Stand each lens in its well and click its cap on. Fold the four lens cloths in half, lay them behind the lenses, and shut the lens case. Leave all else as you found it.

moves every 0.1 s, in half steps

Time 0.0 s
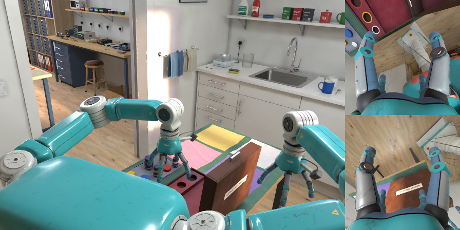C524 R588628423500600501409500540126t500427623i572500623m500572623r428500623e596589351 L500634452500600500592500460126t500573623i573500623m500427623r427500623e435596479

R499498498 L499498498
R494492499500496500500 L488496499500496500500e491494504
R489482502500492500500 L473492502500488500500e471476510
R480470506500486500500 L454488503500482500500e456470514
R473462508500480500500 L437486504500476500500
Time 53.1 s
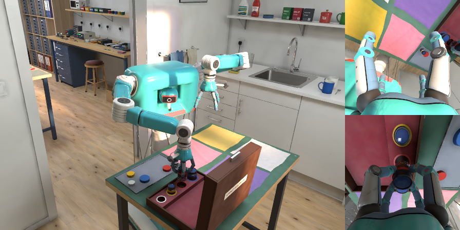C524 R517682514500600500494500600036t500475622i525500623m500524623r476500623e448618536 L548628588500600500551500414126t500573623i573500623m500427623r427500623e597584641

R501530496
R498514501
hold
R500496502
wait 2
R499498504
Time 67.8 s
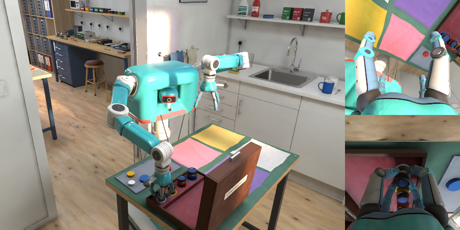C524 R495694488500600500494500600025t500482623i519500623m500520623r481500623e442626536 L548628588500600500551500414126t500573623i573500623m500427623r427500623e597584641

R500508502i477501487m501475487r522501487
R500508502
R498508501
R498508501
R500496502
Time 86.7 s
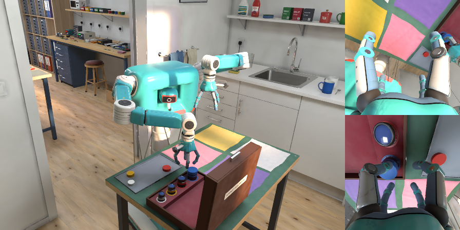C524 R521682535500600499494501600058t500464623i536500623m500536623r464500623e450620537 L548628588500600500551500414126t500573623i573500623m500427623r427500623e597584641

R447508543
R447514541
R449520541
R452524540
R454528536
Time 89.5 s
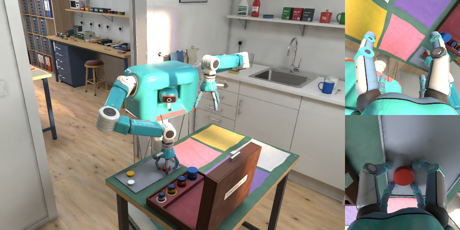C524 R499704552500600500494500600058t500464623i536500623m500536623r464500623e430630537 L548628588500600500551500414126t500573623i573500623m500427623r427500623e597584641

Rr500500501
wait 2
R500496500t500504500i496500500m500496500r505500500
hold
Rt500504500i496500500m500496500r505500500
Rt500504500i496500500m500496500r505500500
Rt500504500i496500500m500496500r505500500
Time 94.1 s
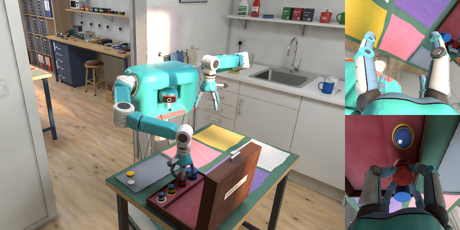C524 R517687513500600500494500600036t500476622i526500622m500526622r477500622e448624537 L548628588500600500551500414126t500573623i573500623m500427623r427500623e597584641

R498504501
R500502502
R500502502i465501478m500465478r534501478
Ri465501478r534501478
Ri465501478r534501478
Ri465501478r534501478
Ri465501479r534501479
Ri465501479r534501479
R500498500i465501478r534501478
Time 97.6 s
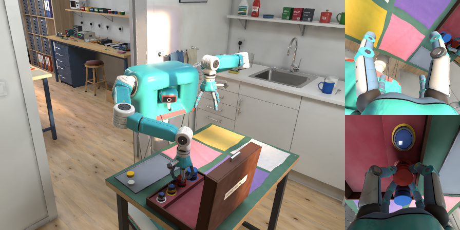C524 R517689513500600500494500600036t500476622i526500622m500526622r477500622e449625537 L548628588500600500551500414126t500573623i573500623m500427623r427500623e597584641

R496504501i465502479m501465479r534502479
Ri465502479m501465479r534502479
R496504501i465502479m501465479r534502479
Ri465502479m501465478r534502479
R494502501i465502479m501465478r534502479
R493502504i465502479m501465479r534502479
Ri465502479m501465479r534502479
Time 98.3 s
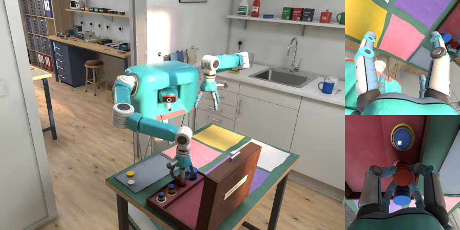C524 R517689514501600500494500600036t500476622i526500622m500526622r476500622e448625537 L549628588500600500551500414126t500573623i573500623m500427623r427500623e597584641

R497498503i465502479m501465479r534502479
R497500503i465502479m501465478r534503479
R499500506i465503479m501465478r534503479
R501498506i465503479m501465479r534503479
R501500504i465503479m501465479r534503479
R501502504i465503479m501465479r534503479
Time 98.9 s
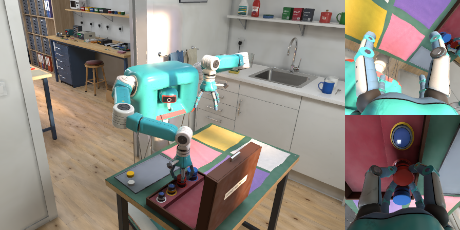C524 R517689514500600500494500600036t500476622i526500622m500526622r477500622e448625537 L548628588500600500551500414126t500573623i573500623m500427623r427500623e597584641

R501502504i465503479r534503479
R499504504i465503479m501465479r534503479
R500504502i465503479m501465479r534503479
R503502503i465503479m501465479r534503479
R503500503i465503478m501465478r534503479
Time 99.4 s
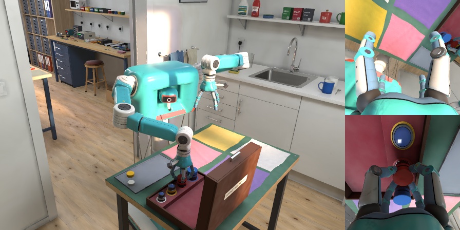C524 R517689514500600500494500600036t500476622i526500622m500526622r477500622e449625537 L548628589500600500551500414126t500573623i573500623m500427623r427500623e597584641

Ri465503478m501465478r534503479
R504498501i465503479m501465478r534503479
R504498499i465503479m501465478r534503479
Ri465503479m501465478r534503479
R500496498i465503478m501465478r534503479
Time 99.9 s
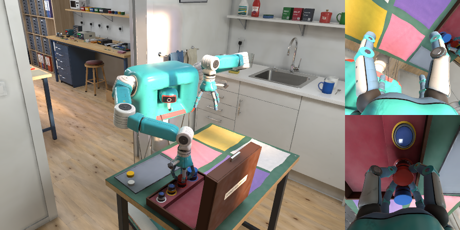C524 R518689514500600500494500600036t500476622i526500622m500526622r477500622e449625537 L548628588500600500551500414126t500573623i573500623m500427623r427500623e597584641

Ri465503478m501465478r534503479
R500500498i465503479m501465478r534503479
R500502500i465503479m501465478r534503479
R500504500i465503478m501465478r534503479
Ri465503478m501465478r534503479
R500506500i465503478m501465478r534503479
R498504500i465503478m501465478r534503479
R499502498i465503478m501465478r534503479
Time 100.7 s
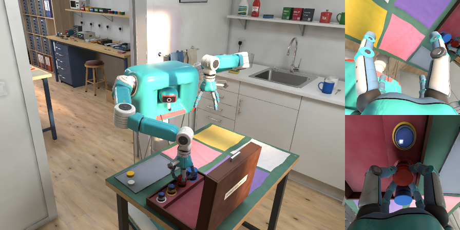C524 R518689513500600500494500600036t500477622i526500622m500526622r477500622e449625537 L548628589500600500551500414126t500573623i573500623m500427623r427500623e597584641

Ri465503478m501465478r534503479
R498502500i465503478m501465478r534503479
R498504501i465503478m501465478r534503479
R498506501i465503478m501465478r534503479
R498506500i465503478m501465478r534503479
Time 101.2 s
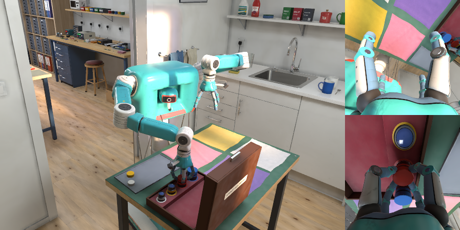C524 R518689513500600500494500600036t500476622i526500622m500526622r477500622e449625537 L548628589500600500551500414126t500573623i573500623m500427623r427500623e597584641

R497504497i465503479m501465478r534503480
R495502497i465503479m501465478r534503480
Ri465503479m501465478r534503480
R492500498i465503479m501465478r534503479
R490500498i465503479m501465478r534503480
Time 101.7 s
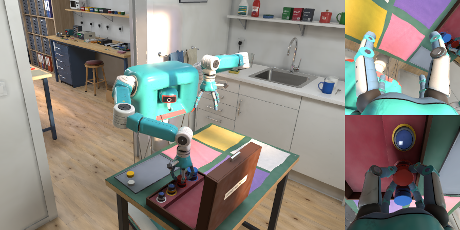C524 R517689513501600500494500600036t500476622i526500622m500526622r476500622e449625537 L548628588500600500551500414126t500573623i573500623m500427623r427500623e597584641

R494500499i465503479m501465478r534503479
R492498500i465503479m501465478r534503480
Ri465503479m501465478r534503480
R496502499i465503479m501465478r534503480
R496504499i465503479m501465478r534503479
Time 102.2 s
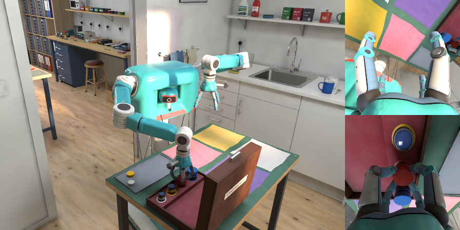C524 R517689513501600500494500600036t500476622i526500622m500526622r476500622e448625537 L548628588500600500551500414126t500573623i573500623m500427623r427500623e597584641

R496504501i465503479m501465478r534503480
R496506501i465503479m501465478r534503480
R494506501i465503479m501465478r534503480
R492504500i465503479m501465478r534503480
R489502502i465503479m501465478r534503480
R489502504i465503479m501465478r534503480
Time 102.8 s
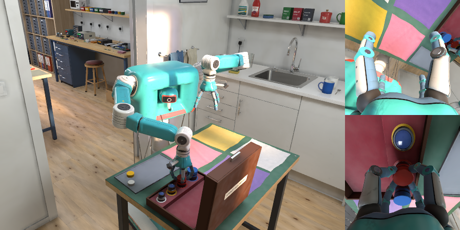C524 R517689513501600500494500600036t500476622i526500622m500526622r476500622e448625537 L549628588500600500551500414126t500573623i573500623m500427623r427500623e597584641

R491502504i465503479m501465478r534503480
R494500501i465503479m501465478r534503480
R496502499i465503479m501465478r534503480
R496504501i465503479r534503480
R496506501i465503479r534503480
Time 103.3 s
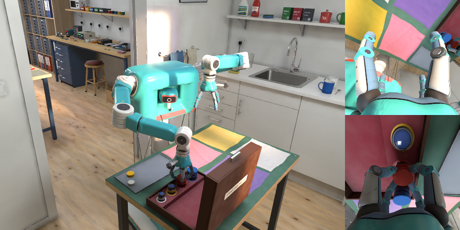C524 R517689514501600500494500600036t500476622i526500622m500526622r476500622e448625537 L549628588500600500551500414126t500573623i573500623m500427623r427500623e597584641

Ri465503479r534503480
R496506501i465503479r534503480
R495504503i465503479r534503480
R494502507i465503479r534504480
Ri465503479r534504480
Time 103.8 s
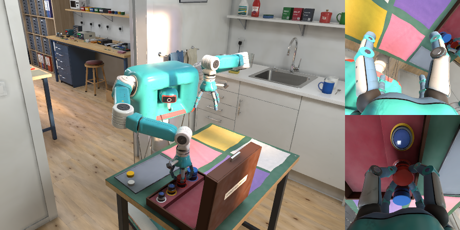C524 R517689514501600500494501600036t500476622i526500622m500525622r476500622e448625537 L549628588500600500551500414126t500573623i573500623m500427623r427500623e597584641

R497502505i465503479r534504480
R497500505i465503479r534504480
R497502505i465503479r534504480
R497504503i465503479r534504480
R497506503i465503479r534504480
R497506503i465503479r534504480
Ri465503479r534504480
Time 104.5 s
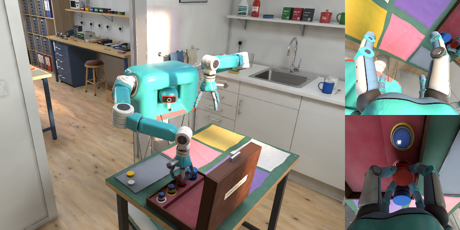C524 R517689514501600499494501600036t500476622i526500622m500525622r476500622e448625537 L548628588500600500551500414126t500573623i573500623m500427623r427500623e597584641

R501504506i465503479r534504480
R502502509i465503479r534504480
R501502506i465503479r534504480
R501500504i465504479r534504480
R503500503i465504479r534504480
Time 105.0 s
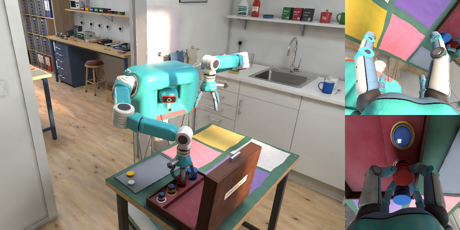C524 R517689514500600500494500600036t500476622i526500622m500526622r476500622e448625537 L548628588500600500551500414126t500573623i573500623m500427623r427500623e597584641

Ri465504479r534504480
R501498502i465504479r534504480
R504498501i465504479r534504480
R504502501i465504478m500465477r534504479
Ri465504478r534504479
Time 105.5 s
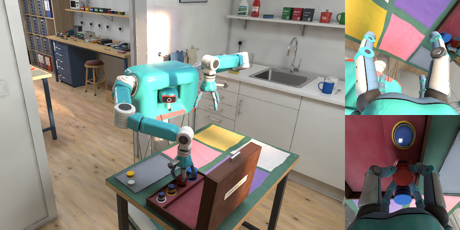C524 R518689514500600500494500600036t500476622i526500622m500526622r477500622e449625537 L548628588500600500551500414126t500573623i573500623m500427623r427500623e597584641

R501504504i465504479r534504479
R501504502i465504479r534504479
R502502500i465504479r534504479
R502500500i465504479m500465478r534504479
R500502502i465504479r534504479
Ri465504479r534504479
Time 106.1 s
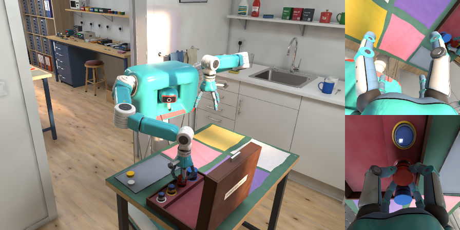C524 R518689514500600500494500600036t500476622i526500622m500525622r477500622e449625537 L548628588500600500551500414126t500573623i573500623m500427623r427500623e597584641

R500504502i465504479r534504480
Ri465504479r534504480
Ri465504479r534504479
R500502498i465504479r534504480
R499502496i465504479r534504479
Ri465504479r534504480
R499498498i465504479r534504480
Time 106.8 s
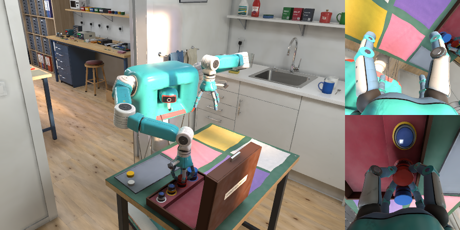C524 R518689513500600500494500600036t500476622i526500622m500526622r477500622e450625537 L548628589500600500551500414126t500573623i573500623m500427623r427500623e597584641

R497500495i465504479r534504480
R497498495i465504478r534504479
R495498495i465504479r534504479
R498500500i465504479r534504479
R499502504i465504479r534504479
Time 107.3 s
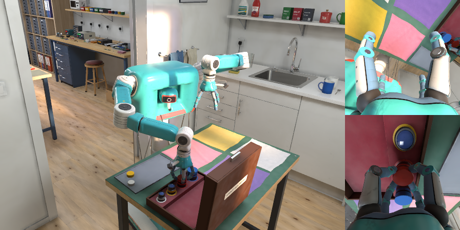C524 R517689513500600500494500600036t500476622i526500622m500526622r477500622e449625537 L548628588500600500551500414126t500573623i573500623m500427623r427500623e597584641

R500504502i465504479r534504479
Ri465504478r534504479
R498504501i465504479r534504479
R498504500i465504479r534504479
R497502497i465504479r534504480
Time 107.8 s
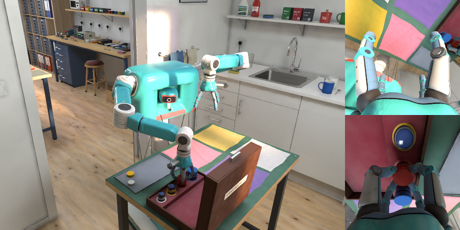C524 R517689513500600500494500600036t500476622i526500622m500526622r477500622e449625537 L548628589500600500551500414126t500573623i573500623m500427623r427500623e597584641

R494500499i465504479r534504479
Ri465504479r534504479
R492498498i465504479r534504479
R490500498i465504479r534504479
R492502498i465504479r534504479
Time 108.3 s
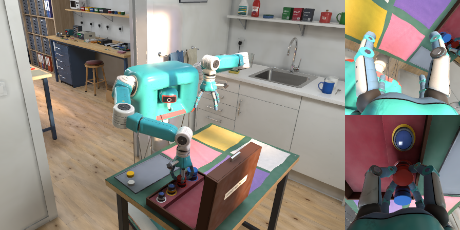C524 R517689513501600500494500600036t500476622i526500622m500526622r476500622e448625537 L549628588500600500551500414126t500573623i573500623m500427623r427500623e597584641

R494504499i465504479m500465479r534504479
R494506499i465504479r534504479
R494506499i465504479r534504479
R496506501i465504479r534504479
R496508501i465504479r534504479
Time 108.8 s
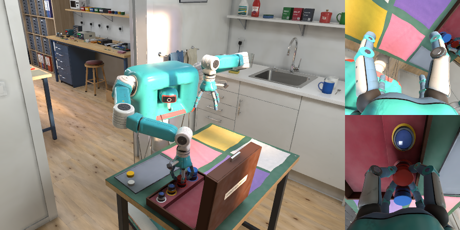C524 R517689513501600500494500600036t500476622i526500622m500526622r476500622e448625537 L548628589500600500551500414126t500573623i573500623m500427623r427500623e597584641

Ri465504479m500465478r534504479
R492506500i465504479r534504479
R492504500i465504479r534504479
R494504501i465504479r534504479
R496504501i465504479r534504479
R496506501i465504479r534504479
Ri465504479r534504479
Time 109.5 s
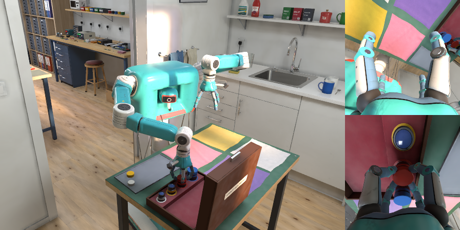C524 R517689513501600500494500600036t500476622i526500622m500525622r476500622e448625537 L548628589500600500551500414126t500573623i573500623m500427623r427500623e597584641

R495508503i465504479r534504479
R493506503i465504479r534504479
R491504504t500523488i465504479r534504479
R493504503i465504479r534504479
R496506501i465504479r534504479
Ri465504479r534504479
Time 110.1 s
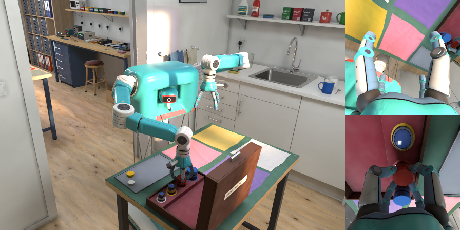C524 R517689513501600500494500600036t500476622i526500622m500526622r476500622e448625537 L548628589500600500551500414126t500573623i573500623m500427623r427500623e597584641

R496508501i465504479r534504479
Ri465504479r534504479
R495504503i465504479r534504479
R493504504i465504479r534504479
R493504504i465504479r534504479
R496502507i465504479r534504479
R496500507i465504479m500464477r534504479
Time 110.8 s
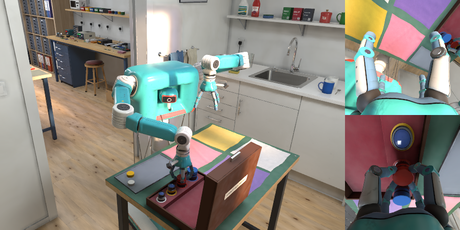C524 R517689514501600499494501600036t500476622i526500622m500525622r476500622e448625537 L549628588500600500551500414126t500573623i573500623m500427623r427500623e597584641

Ri465504479r534504479
R499500506i465504479r534504479
R497500505i465504479r534504479
R497502503i465504479r534504479
R497504503i465504479r534504479
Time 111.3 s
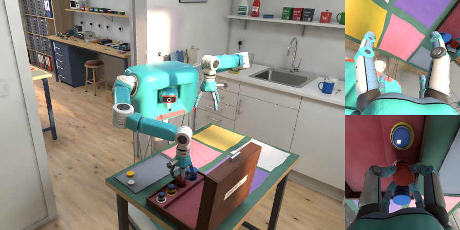C524 R517689514501600499494501600036t500476622i526500622m500525622r476500622e448625537 L548628588500600500551500414126t500573623i573500623m500427623r427500623e597584641

R497504503i465504479r534504479
R497506503i465504479r534504479
Ri465504479m500465478r534504479
R501502504i465504479r534504479
Ri465504479r534504479
R501502502i465504479r534504479
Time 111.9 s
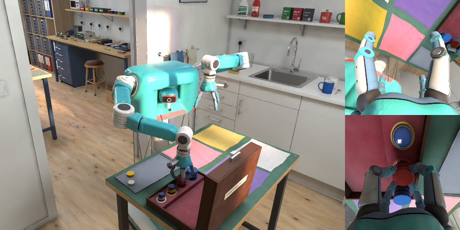C524 R517689514500600500494500600036t500476622i526500622m500525622r477500622e448625537 L548628588500600500551500414126t500573623i573500623m500427623r427500623e597584641

Ri465504479r534504479
Ri465504479r534504479
Ri465504479r534504479
R499506504i465504479r534504479
R499510504i465504479r534504479
R499516504i465504479r534504479
R499522504i465504479r534504479
R497524503i465504479r534504479
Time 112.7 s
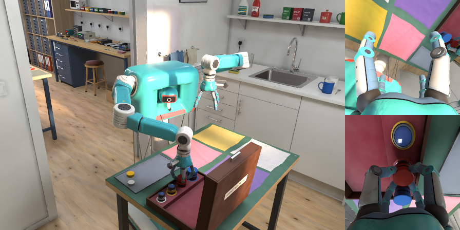C524 R518690514501600499494501600036t500476622i526500622m500525622r477500622e449625537 L548628589500600500551500414126t500573623i573500623m500427623r427500623e597584641

R497526503t500524487m500466480r535500478
R497528503
R497530503
hold
R497530503
R497530503
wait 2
R497526503
R497522503
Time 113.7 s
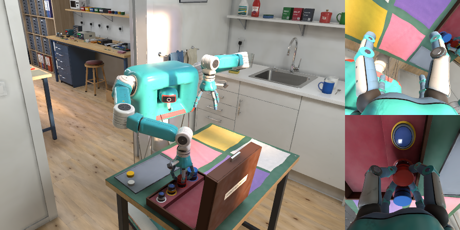C524 R517690514501600499494501600036t500476622i526500622m500525622r477500622e449626537 L548628589500600500551500414126t500573623i573500623m500427623r427500623e597584641

R497518503
R497514503
R497510503
R497506503
hold
hold
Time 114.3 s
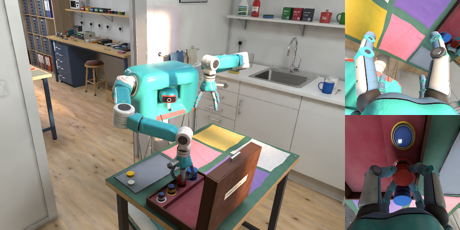C524 R517690514500600499494501600036t500476622i526500622m500525622r477500622e449625537 L548628589500600500551500414126t500573623i573500623m500427623r427500623e597584641

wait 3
R497502503
R497500503
R497496503
R497494503
R498490501
R498488501
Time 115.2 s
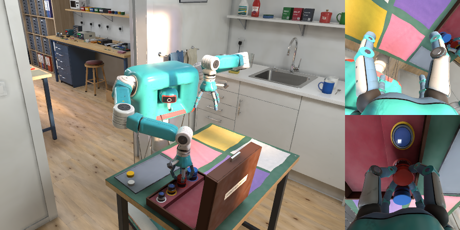C524 R517689514500600500494500600036t500476622i526500622m500526622r477500622e448625537 L549628588500600500551500414126t500573623i573500623m500427623r427500623e597584641

hold
hold
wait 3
R500498502t500512495i481500492m500481492r520500491
R500500502t500501500i499500500m500499500r501500500
R498502501t500499500i501500500m500501500r499500500
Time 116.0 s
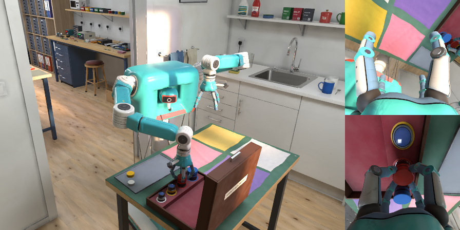C524 R517689514500600500494500600037t500475622i527500622m500526622r476500623e448625537 L548628588500600500551500414126t500573623i573500623m500427623r427500623e597584641

R498502501t500498500i502500500m500502500r498500500
Rt500497500i503500500m500503500r497500500
Rt500492500i507500500m500507500r491500500
Rt500491500i508500500m500507500r490500500
Ri505500500r493500500
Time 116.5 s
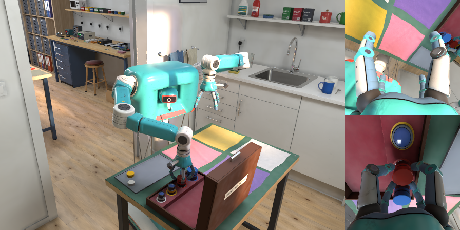C524 R517690514500600500494500600052t500468623i533500623m500533623r468500623e448625537 L548628588500600500551500414126t500573623i573500623m500427623r427500623e597584641

hold
R500486502t500503500i496500500m500496500r505500499
R500468502t500508499i489500498m500488498r513500497
R493458503t500501500i498500500m500498500r503500500
R484464508t500507499i490500498m500490498r509500498
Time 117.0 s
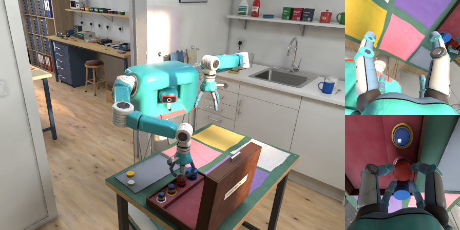C524 R517684514500600500494500600045t500469622i529500622m500528622r473500622e447622537 L549628588500600500551500414126t500573623i573500623m500427623r427500623e597584641

R463474516t500497501i504500501m500505501r494500501
R439482525t500498501r495500501
R423488531
R425494532
R430498529
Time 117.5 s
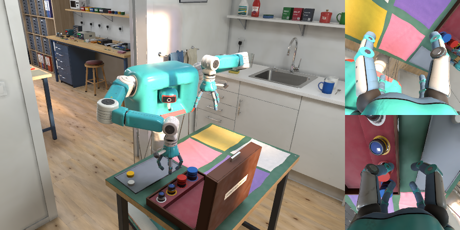C524 R501681520500600499494501600052t500467623i532500623m500532623r468500623e430619536 L548628588500600500551500414126t500573623i573500623m500427623r427500623e597584641

R432502527501500502500
R432506527
R431508529
R434510528
R434512528
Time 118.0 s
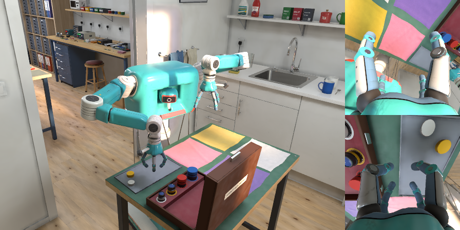C524 R484683527500600500494500600052t500467623i533500623m500533623r468500623e412616539 L548628588500600500551500414126t500573623i573500623m500427623r427500623e597584641

R436514526
R437518524
R437520524
R439520525
R443526524
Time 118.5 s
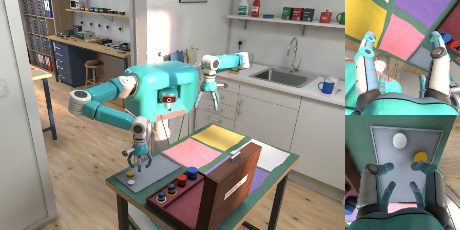C524 R465689534500600500494500600052t500467623i533500623m500533623r468500623e397613546 L548628588500600500551500414126t500573623i573500623m500427623r427500623e597584641

R447534522
R455536518
R466528515
R481516510
R493506504
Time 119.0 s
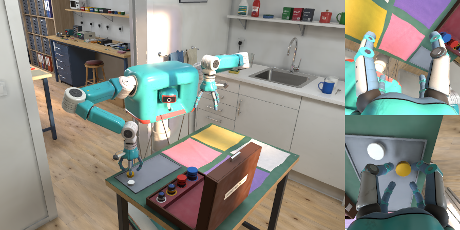C524 R455697538500600500494500600052t500467623i533500623m500533623r468500623e390613550 L548628588500600500551500414126t500573623i573500623m500427623r427500623e597584641

hold
hold
hold
R498500500
R499502498
R499506498
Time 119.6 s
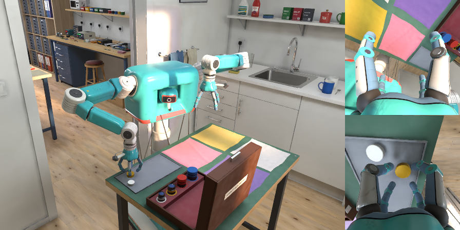C524 R455698538499600500494500600052t500467623i533500623m500533623r468500623e390614550 L548628588500600500551500414126t500573623i573500623m500427623r427500623e597584641

R498508500
R498508500
R500508500
R500510500
R500510500
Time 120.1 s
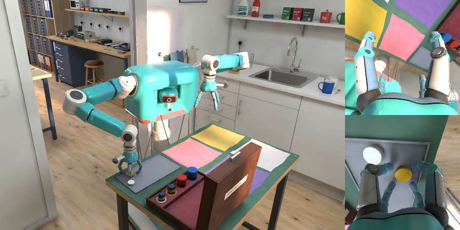C524 R455702537499600500494500600052t500467623i533500623m500533623r468500623e391615550 L548628588500600500551500414126t500573623i573500623m500427623r427500623e597584641

R500508502
R500506502
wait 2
Rt500501500
Rt500505500i496500500m500496500r505500500
hold
